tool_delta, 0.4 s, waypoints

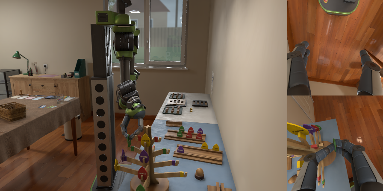R -60 389 847, -21 77 -61, -95 0 32, 0, tips 0 -7 143, 12 6 145, -12 6 146. L -154 517 2047, 0 100 0, -100 0 5, 126, tips 0 75 145, 12 -74 147, -12 -74 147. Base. Camera 1404, 0 24 97, 100 0 0

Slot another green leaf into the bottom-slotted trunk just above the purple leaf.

R492496508497500497500t500527484i500476486m500473483 L500500500 B500500500
